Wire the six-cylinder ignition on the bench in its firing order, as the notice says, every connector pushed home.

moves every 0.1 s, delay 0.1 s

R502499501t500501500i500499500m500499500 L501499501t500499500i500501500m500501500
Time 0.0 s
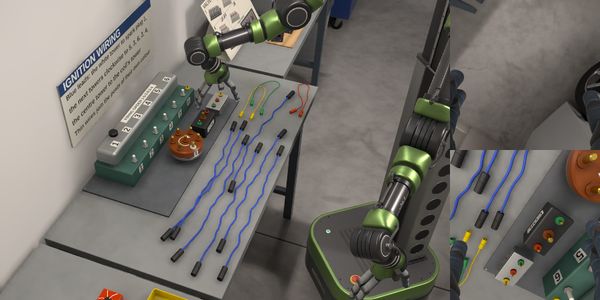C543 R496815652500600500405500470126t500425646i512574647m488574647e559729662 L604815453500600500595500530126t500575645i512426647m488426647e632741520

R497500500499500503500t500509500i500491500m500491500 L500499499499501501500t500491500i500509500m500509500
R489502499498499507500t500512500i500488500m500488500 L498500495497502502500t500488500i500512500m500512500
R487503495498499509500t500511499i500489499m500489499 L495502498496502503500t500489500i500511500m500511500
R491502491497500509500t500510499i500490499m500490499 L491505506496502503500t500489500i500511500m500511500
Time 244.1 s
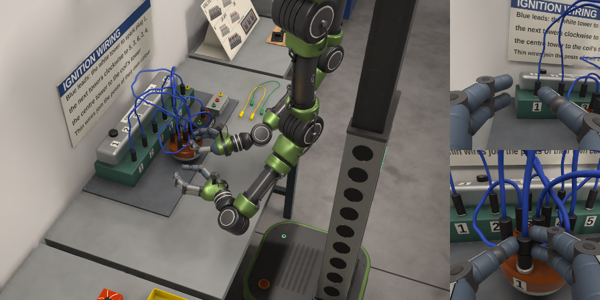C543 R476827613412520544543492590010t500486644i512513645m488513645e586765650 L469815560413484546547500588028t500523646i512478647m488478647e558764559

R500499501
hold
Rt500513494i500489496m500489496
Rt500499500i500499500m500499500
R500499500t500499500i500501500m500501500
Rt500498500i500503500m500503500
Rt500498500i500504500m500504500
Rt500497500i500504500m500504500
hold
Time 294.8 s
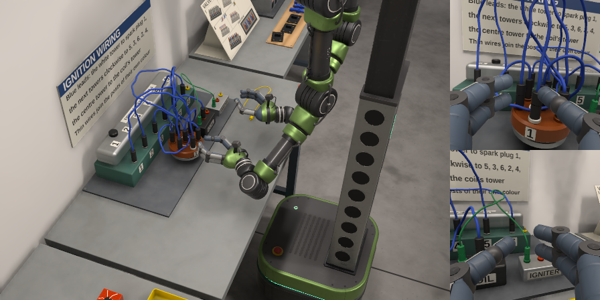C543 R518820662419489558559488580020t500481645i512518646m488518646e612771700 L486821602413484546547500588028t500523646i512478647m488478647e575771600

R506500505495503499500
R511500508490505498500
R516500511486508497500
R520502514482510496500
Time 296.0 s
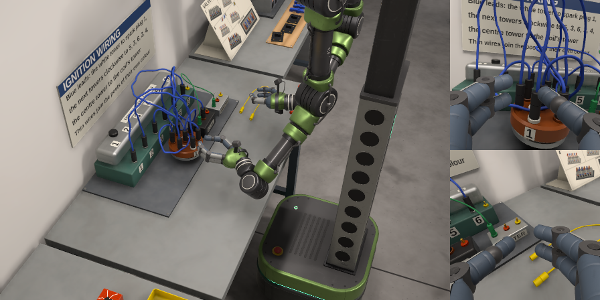C543 R533823672438531573578514561020t500481645i512518646m488518646e616770711 L486821602413484546547500588028t500523646i512478647m488478647e575771600

R525502511480513494500
R525502511480512494500
R526501511481513495500
R526501510481513495500
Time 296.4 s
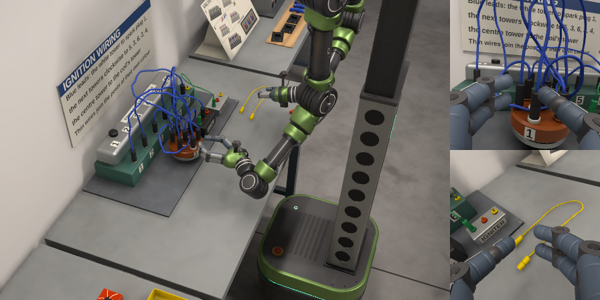C543 R542825676451551571587520545020t500481645i512518646m488518646e618769717 L486821602413484546547500588028t500523646i512478647m488478647e575771600

R526501510481513494500
R526501510480512494500
R527501510480512494500
R527502510480512494500
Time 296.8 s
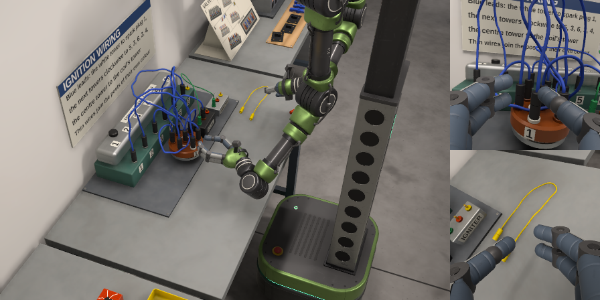C543 R550826679465569564593523527020t500481645i512518646m488518646e621767723 L486821602413484546547500588028t500523646i512478647m488478647e575771600

R527503509480512494500
R527504509480512493500
R526505508481512493500
R526507507481512493500
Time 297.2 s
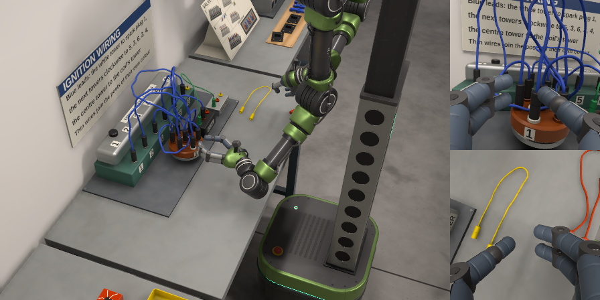C543 R559827682477584550597520510020t500481645i512518646m488518646e625764731 L486821602413484546547500588028t500523646i512478647m488478647e575771600

R525510506481513494500
R524513505480513494500
R522516504480513494500
R521518503481513494500
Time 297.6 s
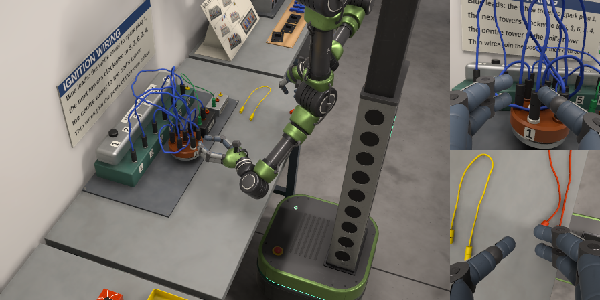C543 R567830683490594533599514492020t500481645i512518646m488518646e631760737 L486821602413484546547500588028t500523646i512478647m488478647e575771600

R520520502481514494500
R519522501482514495500
R518521500483513496500
R514518499486511497500
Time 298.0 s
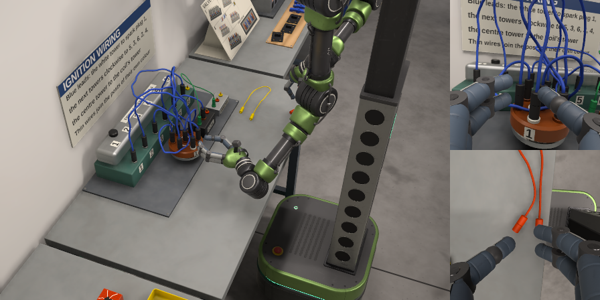C543 R574837684500599513597504476020t500481645i512518646m488518646e639756739 L486821602413484546547500588028t500523646i512478647m488478647e575771600

R511513499489508497500
hold
hold
R502501499
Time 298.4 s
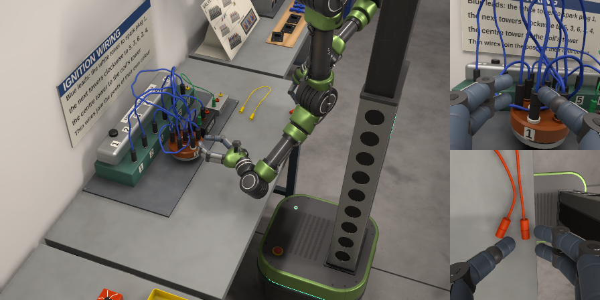C543 R578842683503600499594497466020t500481645i512518646m488518646e644754739 L486821602413484546547500588028t500523646i512478647m488478647e575771600

hold
hold
hold
R500505500t500501500i500499500m500499500
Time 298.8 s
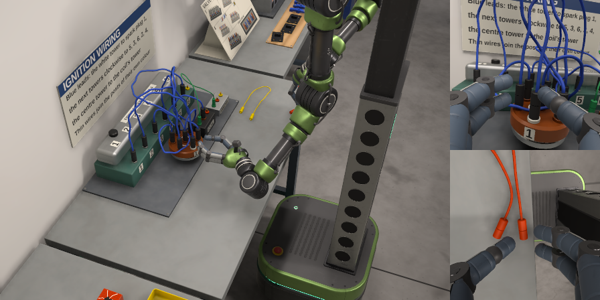C543 R578842683504600498594496465020t500481645i512518646m488518646e645754739 L486821602413484546547500588028t500523646i512478647m488478647e575771600

R500511500t500507497i500494498m500495498
R500518500t500502500i500498500m500498500
R500522500t500508497i500494498m500494498
R501523500t500499501i500501501m500501501
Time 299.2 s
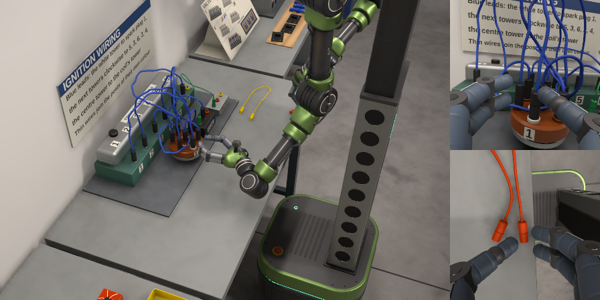C543 R578845683504600499594496465013t500485644i512515646m488515645e644754738 L486821602413484546547500588028t500523646i512478647m488478647e575771600

R501520500t500505499i500496499m500496499
R501515502t500498502i500501501m500501501
R501511504t500497502i500502501m500502501
hold
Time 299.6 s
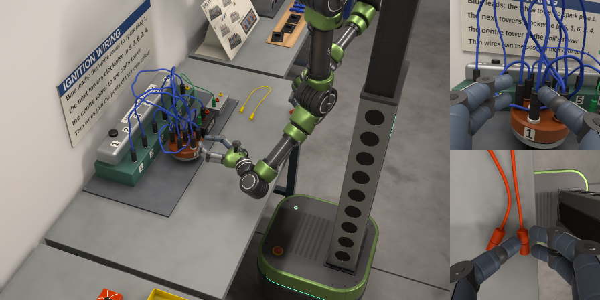C543 R578852683504600499594496465008t500487644i512513645m488513645e643756736 L486821602413484546547500588028t500523646i512478647m488478647e575771600

Rt500497501
Rt500498500
hold
Rt500498501
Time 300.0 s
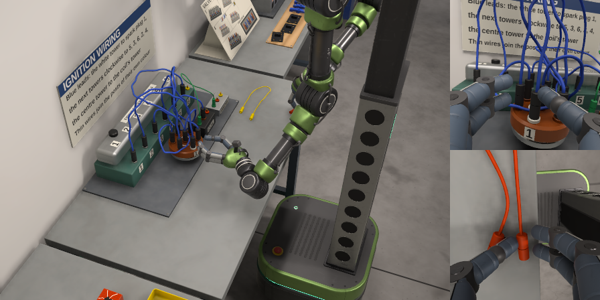C543 R578853684504600499594496465014t500484645i512515646m488515646e643756736 L486821602413484546547500588028t500523646i512478647m488478647e575771600

Rt500498501
Ri500495500m500495500
hold
Ri500495500m500495500
Ri500495500m500495500
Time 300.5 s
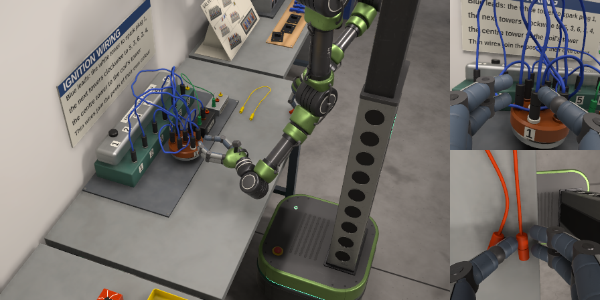C543 R578853684504600499594496466012t500484645i512512647m488513647e643756736 L486821602413484546547500588028t500523646i512478647m488478647e575771600

Ri500495500m500495500
Ri500495500m500495500
Rt500501500i500499499m500499499
Rt500505498i500497498m500497498
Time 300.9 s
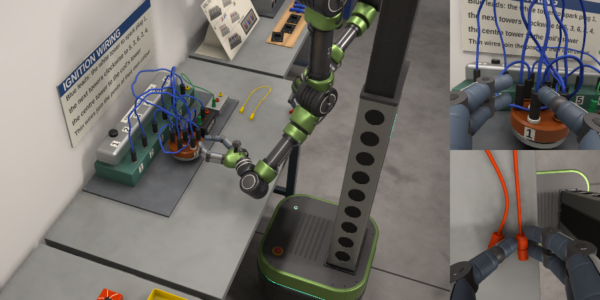C543 R578853684504600499594496466008t500483645i512508647m488508647e643756736 L486821602413484546547500588028t500523646i512478647m488478647e575771600

Rt500509497i500495497m500495497
hold
hold
hold
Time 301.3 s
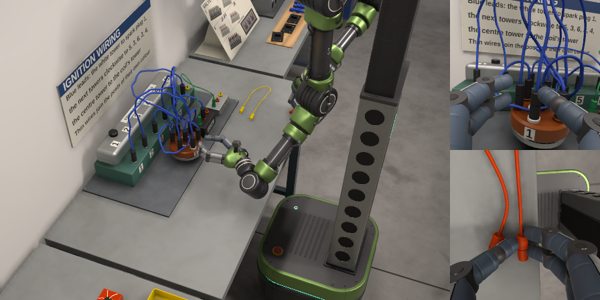C543 R578853684504600499594496466006t500485645i512508646m488508646e643756736 L486821602413484546547500588028t500523646i512478647m488478647e575771600

R501499500i500494498
R501494501
R501489502
R501485502t500504499i500496498m500496499
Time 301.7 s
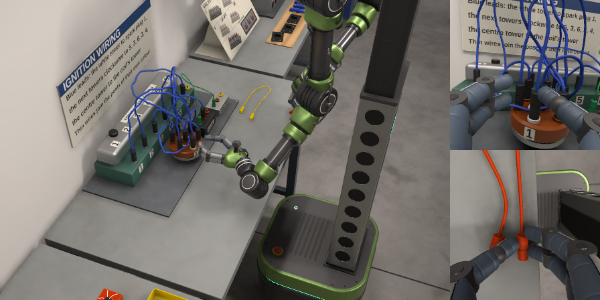C543 R579853684504600499594496465006t500485644i512508647m488508646e644756736 L486821602413484546547500588028t500523646i512478647m488478647e575771600

R501483502
R501484501
R501487501
hold
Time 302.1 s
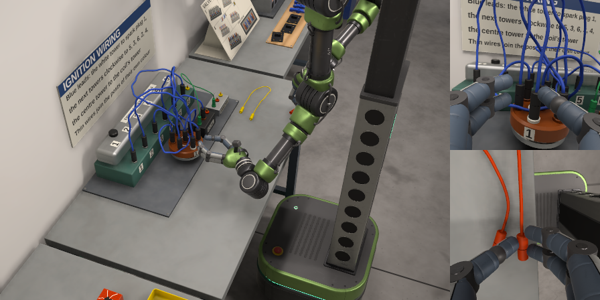C543 R579848685504600499594496465007t500485645i512508646m488508647e646754737 L486821602413484546547500588028t500523646i512478647m488478647e575771600

hold
hold
hold
R498496500502498501500
R495493501504496502500
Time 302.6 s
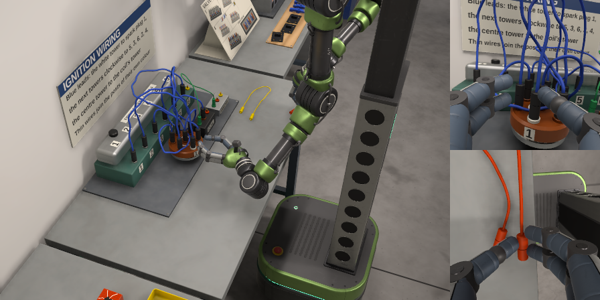C543 R579846685504600499594496465007t500485645i512508646m488508647e646754738 L486821602413484546547500588028t500523646i512478647m488478647e575771600

R491487501508492504500
R487482502511489506500
R484477501513486507500
R482475500515485508500
